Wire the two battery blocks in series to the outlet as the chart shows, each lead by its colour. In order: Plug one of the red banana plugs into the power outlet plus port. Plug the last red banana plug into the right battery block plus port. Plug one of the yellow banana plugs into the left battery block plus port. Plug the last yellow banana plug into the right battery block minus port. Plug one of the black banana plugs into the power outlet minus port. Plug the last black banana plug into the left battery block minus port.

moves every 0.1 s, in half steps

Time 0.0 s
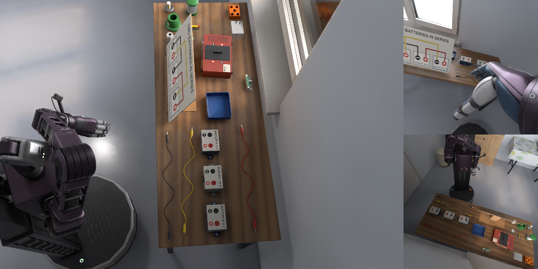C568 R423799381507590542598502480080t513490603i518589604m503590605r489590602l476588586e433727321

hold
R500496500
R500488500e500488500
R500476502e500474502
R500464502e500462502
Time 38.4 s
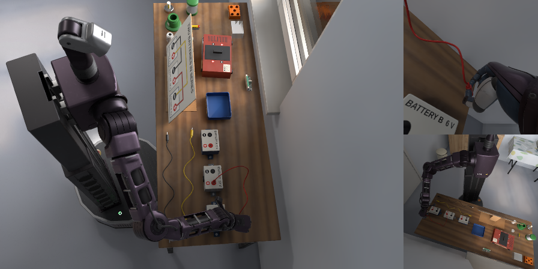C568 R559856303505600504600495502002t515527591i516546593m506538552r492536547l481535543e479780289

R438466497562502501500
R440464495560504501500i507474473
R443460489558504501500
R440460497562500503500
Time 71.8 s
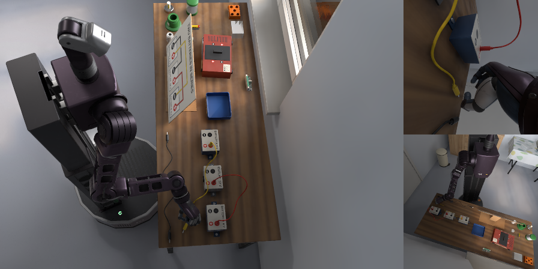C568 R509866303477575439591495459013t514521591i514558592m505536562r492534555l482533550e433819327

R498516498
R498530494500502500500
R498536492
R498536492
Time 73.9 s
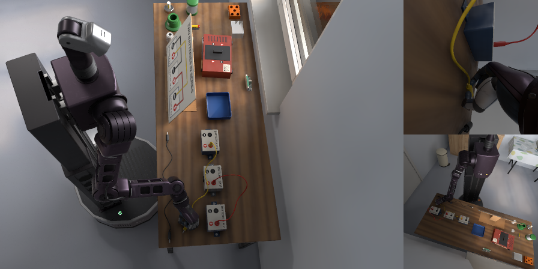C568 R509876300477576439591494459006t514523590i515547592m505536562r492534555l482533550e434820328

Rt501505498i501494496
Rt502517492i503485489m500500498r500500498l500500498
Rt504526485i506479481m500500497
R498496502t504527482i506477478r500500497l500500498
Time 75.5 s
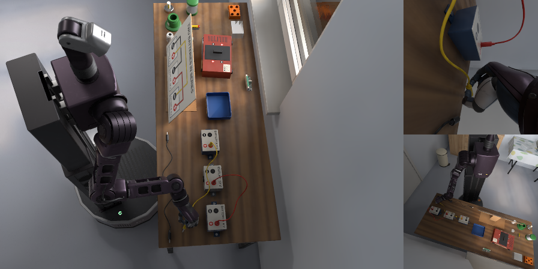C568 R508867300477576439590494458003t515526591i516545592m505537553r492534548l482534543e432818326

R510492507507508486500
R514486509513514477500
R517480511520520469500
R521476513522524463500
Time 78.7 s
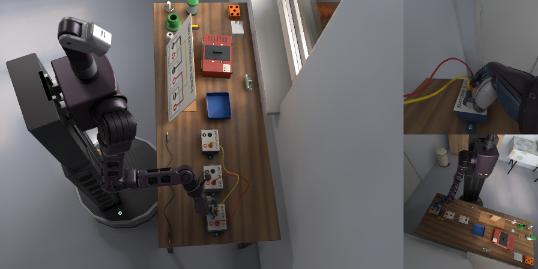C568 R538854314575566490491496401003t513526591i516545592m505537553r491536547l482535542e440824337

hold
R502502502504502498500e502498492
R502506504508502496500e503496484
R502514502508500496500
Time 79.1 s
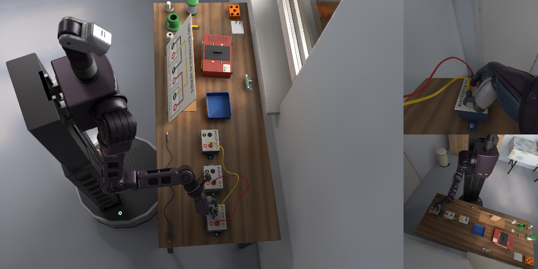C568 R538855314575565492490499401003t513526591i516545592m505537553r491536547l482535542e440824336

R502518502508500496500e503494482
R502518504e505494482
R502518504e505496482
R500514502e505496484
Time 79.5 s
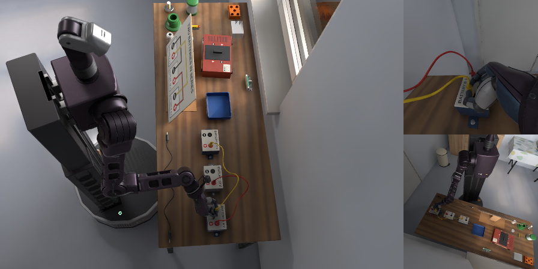C568 R538858314576564494490503401003t513526591i516546592m505537553r491536547l482535542e441823333

R500514500t502515491i503485489e505496484
Rt503518489i504482486
R500506502t503520487i505480484
Rt503523485i505478481
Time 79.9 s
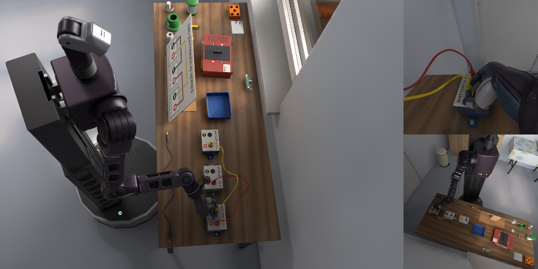C568 R538859314576564494490503401003t514526591i516546592m505537553r491536547l482535542e441822331

Rt503525482i506476478
Rt504527479i507475475
hold
Ri507474474
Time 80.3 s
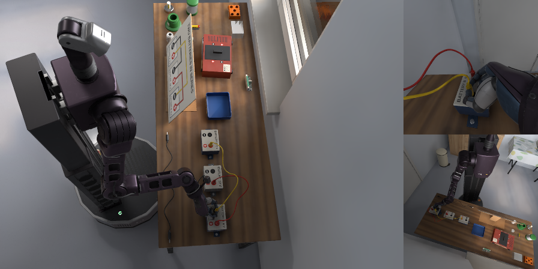C568 R538859314576564494490503401002t514527591i516547593m505537553r491536547l482535542e441822331

hold
hold
hold
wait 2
Rt503522485i506476480
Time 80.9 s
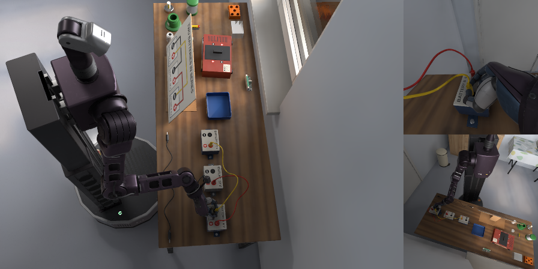C568 R538859314576564494490503401002t515528591i516547593m505537553r491536547l482535542e441822331

R500500502t501509495i502489494
Rt500499500i500501500
Rt500497500i500503500
R502500504t500495500i500506500
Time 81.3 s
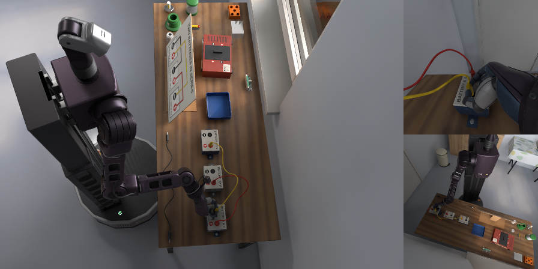C568 R538859314576564494490503401004t515526591i515548593m505537553r491536547l482535542e441822331

R502496504t500493500i499510499m500499504r500500502l500499501
R500490504t500497500i499507499m500500505r500500503l501498504
R500484504t500501500i499503499m500500505r500499503l500499503
R500482502m500500505r500498505l501499505
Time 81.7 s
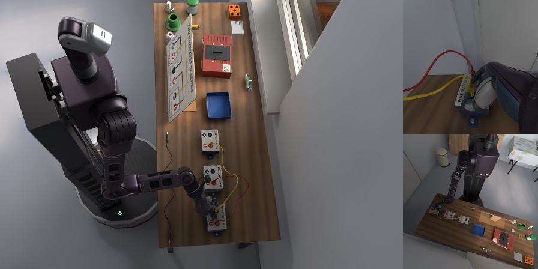C568 R538858315576564494490503401013t514521591i514556592m505537557r491536550l482534545e441822331

R502482502m500500504
R502488502m500500503r500500503l501499503
R500494502m500500502r500500502
Rl500500501
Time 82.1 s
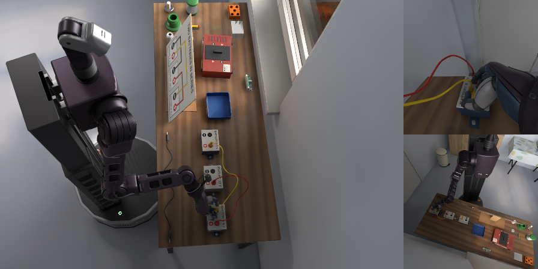C568 R539855315576564494490503401011t515523591i514556592m505537561r491534554l482533549e441822330

hold
hold
Rt500505500i501495500
hold
R500502502i501495500
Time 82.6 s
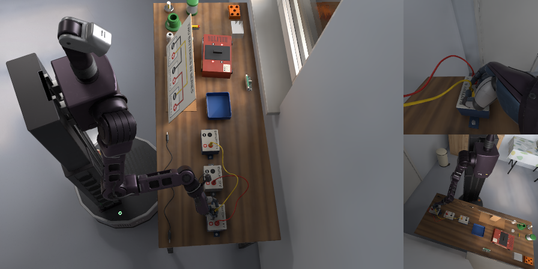C568 R539855315576564494490503401005t515527591i515552592m506537562r491534555l482533550e441822330

Ri500495500
Ri500495500
Rt500496500i501495500
Ri501495500
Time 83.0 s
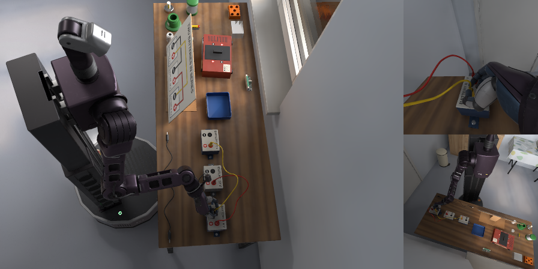C568 R539856315576564494490503401003t515526591i516546592m506537562r491534555l482533550e441822330

Ri501495499
Ri500495499
Rt500502499i500498499
Rt501508497i501494496m500500499r500500499l500500499
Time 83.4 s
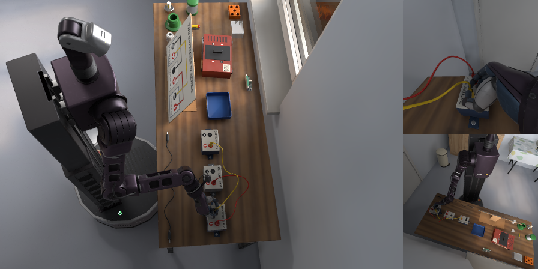C568 R539856315576564494490503401002t515526590i516543592m506537562r491534555l482533550e441822330

Rt502514494i503488492m500500497r500500497l501500498
Rt502517492i504484488
Rm500500497r500500498l501500498
Rt502517491i504483487m500500497r500500498l501500498
Ri504483486r500500498
Rm500500497r500500498l500500498
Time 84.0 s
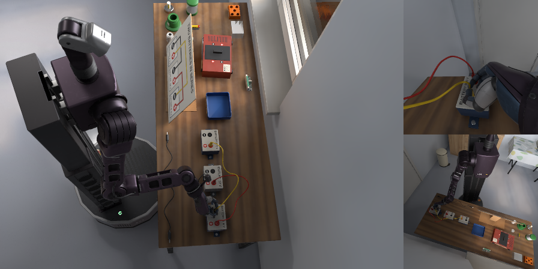C568 R539855315576564494490503401000t515528590i516543593m506537558r491534551l483533547e441822330

R502502502t502517490r500500498l500500498
hold
R502502500m500500498r500501498l500501499
hold
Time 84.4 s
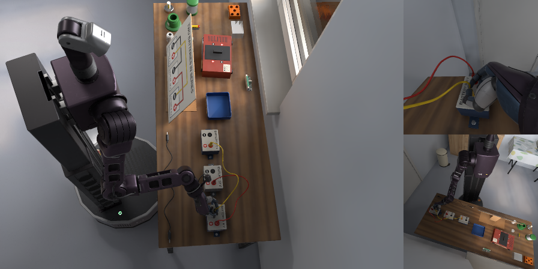C568 R539855315576564494490503401000t515528590i516544593m506537555r492534549l482533544e441822330

R500502498
Ri504482486m500501499r500501499l500501499
R502504500
R502510500
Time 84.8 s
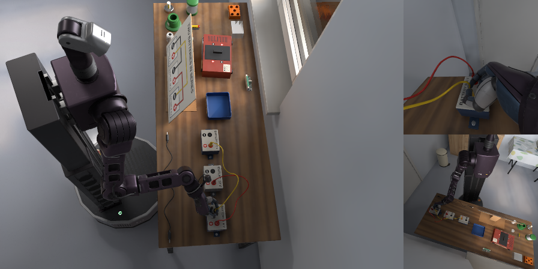C568 R539855315577564494490503401000t515528590i516543593m506538553r492535548l482534543e441822330

R502518500
R500524500
R500522502
R496518502
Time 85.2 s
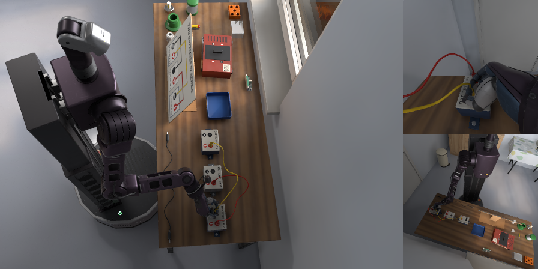C568 R539857314577563494490502401000t516529589i516542591m506538553r492535548l482534543e442822330

R496518502
hold
hold
R498510502
R498502502
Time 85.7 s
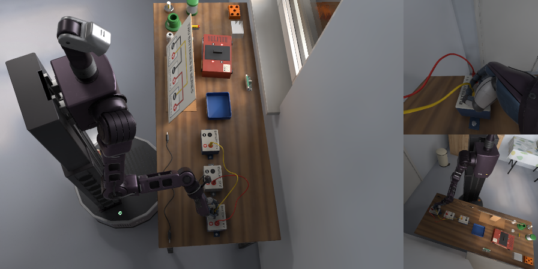C568 R539857314577564494490502401000t516529589i516542591m506538553r492535548l482534543e442822330

R500498502
R500494502
hold
Rt501515493i503486490r500501499l500501499
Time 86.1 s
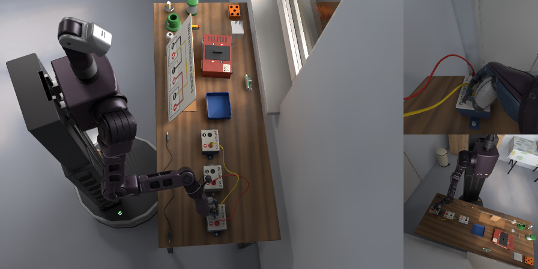C568 R539857314576564494490503401000t515529590i516542591m506538553r492536548l482534543e442822330

Rt500510496i502490493m500500499
Rt500508497i502491495
Ri502491494
hold
hold
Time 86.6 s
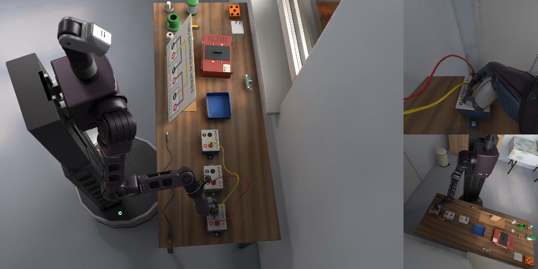C568 R539856314576564494490503401000t515528590i516542592m506538552r492536547l481535542e442822330

hold
Rt500510496i502490493
Rt501508496i502492494m500500501r500500501l500500501
R500502502t500502498i500501497m500499505
Rt499495501i498512499m500499509r500498504l501497504
Rt499493501i498515500m499500506r500498507l501498506
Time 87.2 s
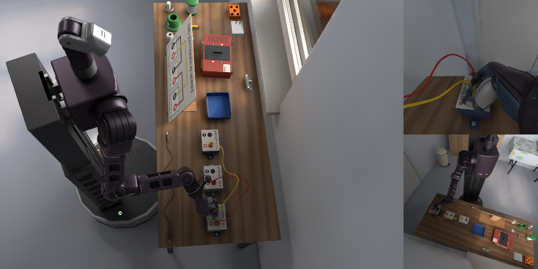C568 R539857314576564494490502401004t515526590i515549591m506537559r492535550l482533545e442822330

R498500502t499492501i498513501m499500502
R490496501t499496500i499506500m500500502l500500503
R476492503t500499500i500501500m500500503r500500502
R460492506l500500501
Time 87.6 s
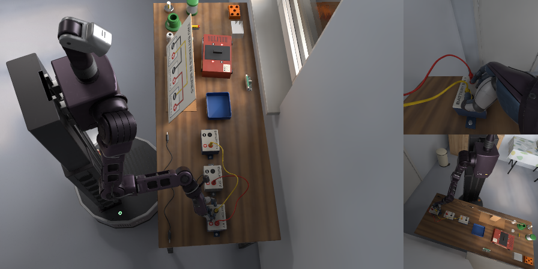C568 R537856314576564494490503401014t514521591i514558591m505537561r492534555l482533549e440822330

R446492505494494506500m500500501
R438492501485484515500
R440494497477476525500
R448500491470470528500
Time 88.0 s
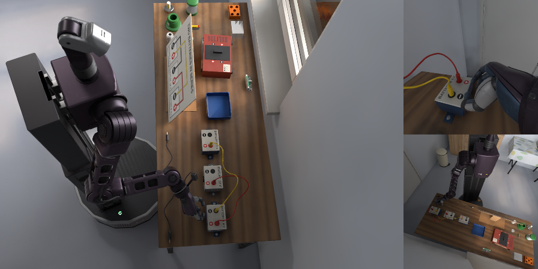C568 R524855314569572495502491400014t514521591i514558592m505537562r492534555l482533550e429817326

R459504488468466532500
R467508484468466532500
R471508482466466534500
R473510483466466532500
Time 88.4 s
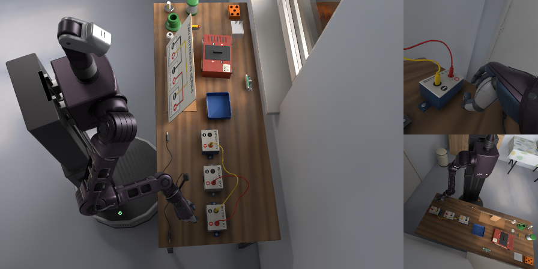C568 R517857311555583492526474407014t514521591i514558592m505537562r492534555l482533550e425809315

R473510483466466532500
R473510485468468532500
R471510484468468534500
R471510484468468534500
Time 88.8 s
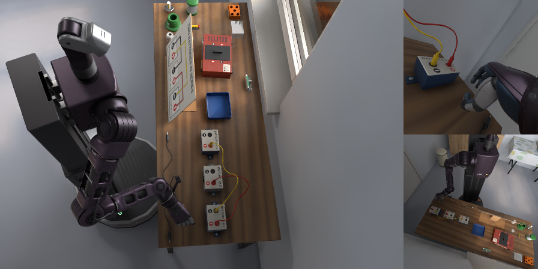C568 R511859307537591483553464423014t514521591i514558592m505537562r492534555l482533550e426801305

R473510485466466534500
R473512485466466532500
R471512484466466532500
R471512486468468534500
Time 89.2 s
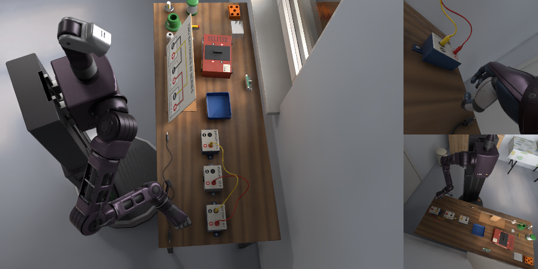C568 R504862302520592466579464450014t514521591i514558592m505537562r492534555l482533550e428794297

R471510486468468534500e505474480
R471512484468466534500e501478486
R471512484468466532500
R471512484466466532500
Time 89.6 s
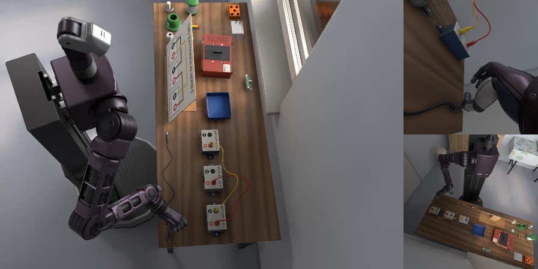C568 R497864299510586450595476478014t514521591i514558592m505537562r492534555l482533550e430789293

R473514487468468532500
R475512489472472529500
R480508491479478523500
R486506493485486515500
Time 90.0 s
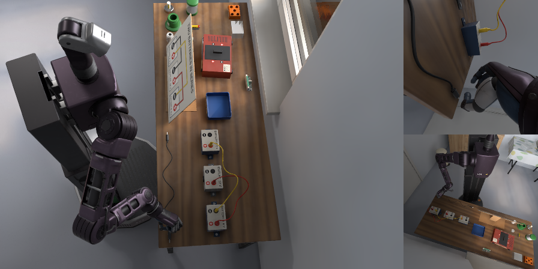C568 R493866296505578437600491497014t514521591i514558592m505537562r492534555l482533550e434785289

R492504498491492510500
R498500500496496504500
R500498502
hold
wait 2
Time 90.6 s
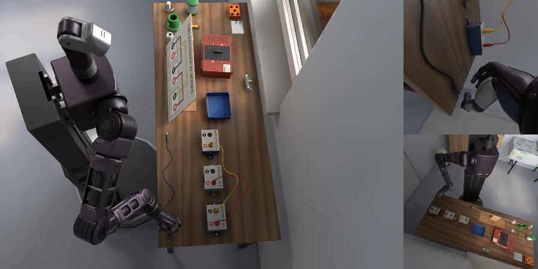C568 R492866295505575434600495501014t514521591i514558592m505537562r492534555l482533550e435784289

hold
R502500504
hold
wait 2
R502508498
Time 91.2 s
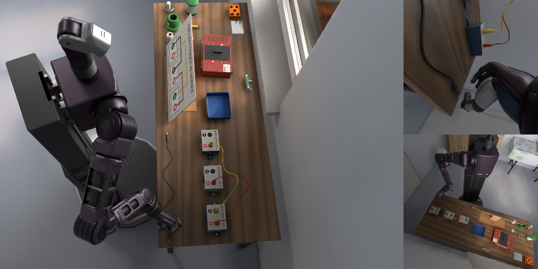C568 R492866295505575434600495501014t514521591i514558592m505537562r492534555l482533550e435784289

R502518496500498500500
R502530492500496500500
R503536490500494500500
R503536490
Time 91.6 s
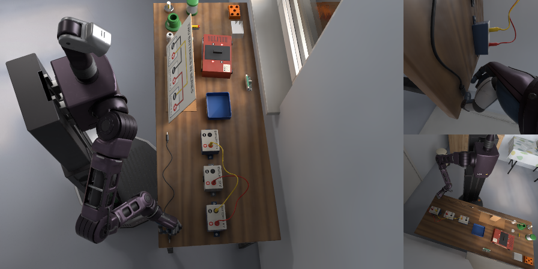C568 R492871293506575435600494503014t514521591i514558592m505537562r492534555l482533550e435787290

R500530494
R500520498
R502510500
hold
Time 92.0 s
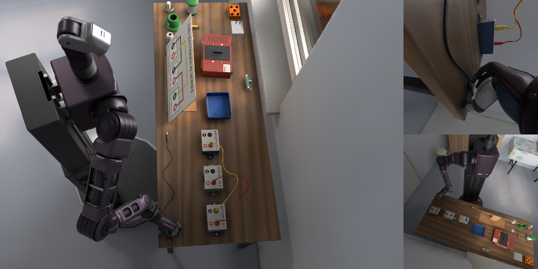C568 R492876292507575435600494504013t513521590i514558592m505537562r492534555l482533550e436789292

hold
R502502500
Rt502500501
hold
Rt502504501i500495500
hold
Ri501495500
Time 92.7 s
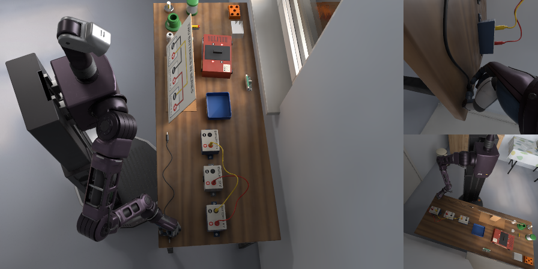C568 R492876292507575435600495504009t513523590i515554592m505537562r492534555l482533550e436789292

Rt502503500i501495500
Ri501495500
Rt501498500i500495500
Ri501495500
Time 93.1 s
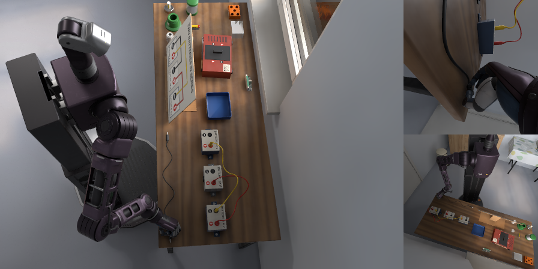C568 R493876292507575435600494504006t514525590i515550592m505537562r492534555l482533550e436789292

Ri501495500
Ri501495500
Ri500495500
Ri500495499
hold
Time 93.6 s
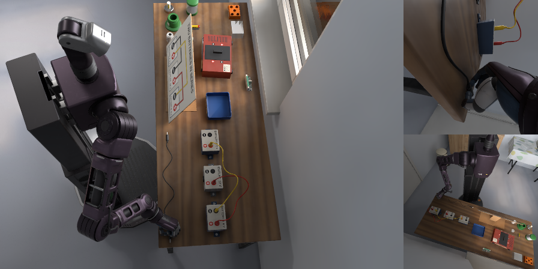C568 R493876292507575435600494504006t514523590i515547592m505537562r492534555l482533550e436789292

Rt501511496i502490494m500500499r500500499l500500499
Rt503522489i505481485m500500497r500500497l500500498
Rt505528483i506477479l501500498
Ri505477478m500500497r500500498l501501498
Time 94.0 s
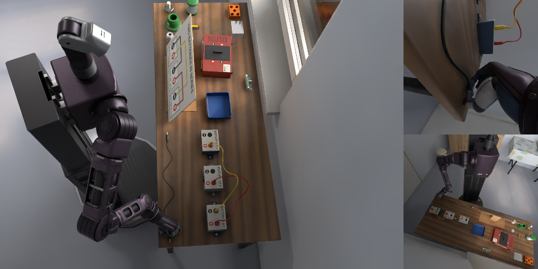C568 R493876292507575435600494504003t514526590i516545591m505537560r492534553l482533548e436789292

R498500502t505527481i506475477m500500497r500500498l501501498
R500492500r500500498l500500498
R500480500t505526480i507474475m500500497r500500498l500500498
R502464502t504525481i506475476r500500498l500500498
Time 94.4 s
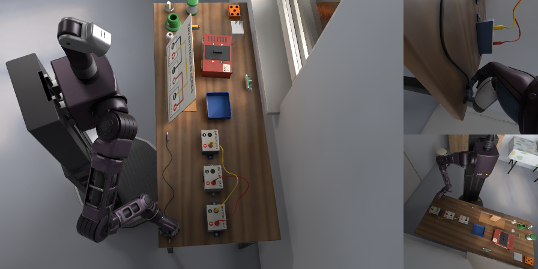C568 R493874292507576435600494504002t514527591i516546593m505537556r492534551l482534546e436788291

R500460504t503521486i505478481m500500498r500500498
R500466502t502516489i504481485m500500498r500500498l500500498
R502480502m500500498r500501498
R500490502t503519487i505479482l500501499
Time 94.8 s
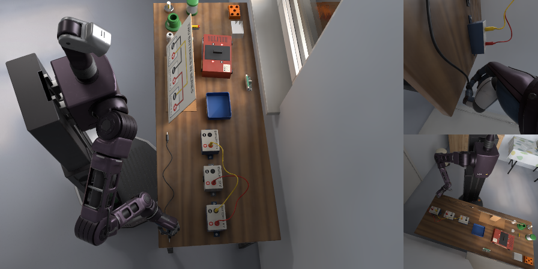C568 R492868292507576435600495504002t514527591i516546593m505537554r492534548l482534543e436783288

Rt503521485i505477480m500501499
Rt504524483i506476477r499501499
R502500502t504526480i507474474
hold
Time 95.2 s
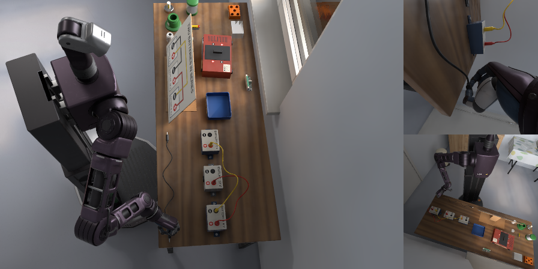C568 R492867292507575435600494504002t514527591i516546593m505538553r491536547l482535543e436783288

R504498508502504498500
R509494517508508492500
R518490531515514485500
R526486543521520477500
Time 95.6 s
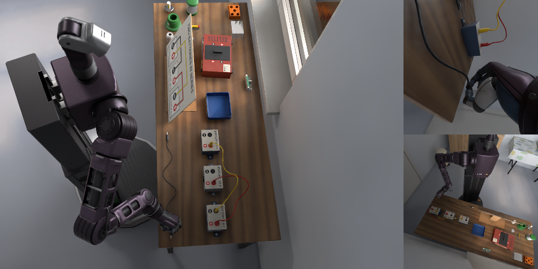C568 R495866296508579440599487496002t514527591i516546593m505538553r491536547l482535543e435784289

R531482554530528472500t504524481i507475475
R533478562534532468500t503520486i506477480m500500499r500501499l500501499
R535478564536532466500t502516490i504481485m500501498r500501498e467552546
R536478566536532466500t502515491i504482486m500501499r500501499e456564566
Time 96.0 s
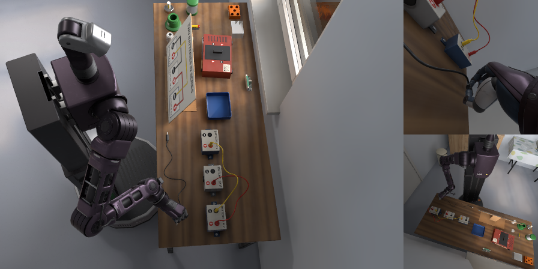C568 R502862308516589457591470471002t514527591i516546593m505538551r491536546l482536542e430793296

R537480564534534466500t502517488i505480483e462566572
R534480566534534466500t503520486i505478481m500499501e467568582
R536480566536534464500e471566593
R534480566536532464500e481560593
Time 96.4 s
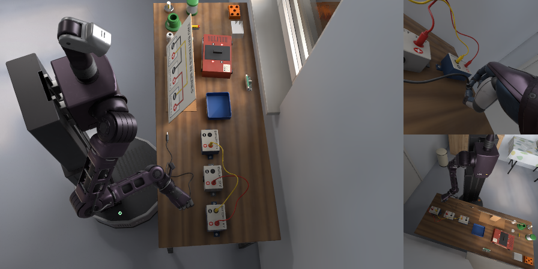C568 R509858322529592474572461442002t514527591i516546593m505538552r491537546l482536542e422806312

R534480566534532466500t503523484i506477478r500500501l500499501e500550578
R534482566534532466500e512546571
R536482566536534466500t503518488i505480483m500501499r500500499l500500499e516544575
R534484566536534466500t502514491i504483487l500501499
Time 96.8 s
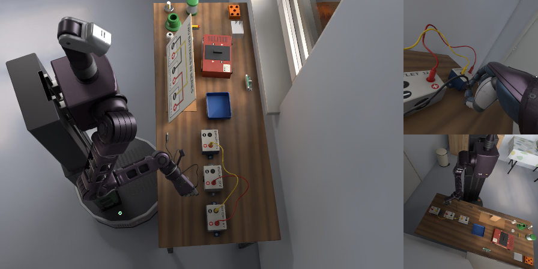C568 R517855335547588488546464419003t514527591i516546593m505538552r491537546l481535542e424816328

R534484568536532466500t501512493i503485489r500500499e522536579
R534484568536532464500m500500501r500500501l501500501e533530562
R535484564534534466500e546526543
R535488562534532466500e552522535
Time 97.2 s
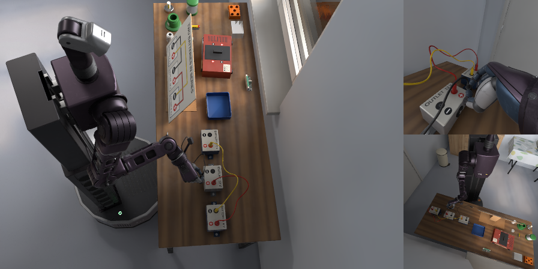C568 R523851347563578495522476405003t514526591i516546592m505538552r492536547l482536542e430823341

R537496552532530470500e548520543
R540504540525524475500e537516554
R539512528519518481500
R535516518513512487500
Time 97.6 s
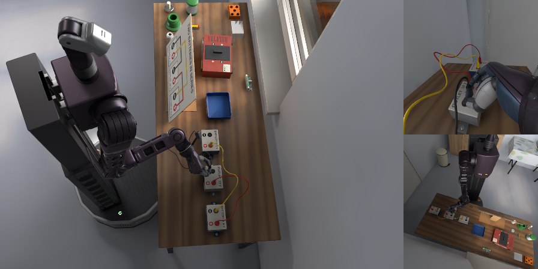C568 R532852355576565496500493400003t514526591i516546592m505538552r492537547l482536543e438826350

R526516507508506492500
R516512501506504496500
R508506500
hold
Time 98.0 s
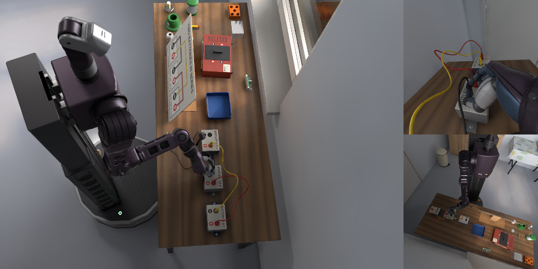C568 R536854356577563496497497400003t514526591i516546592m505538552r492537547l482536543e441827353

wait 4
R498500502
hold
R498498502
hold
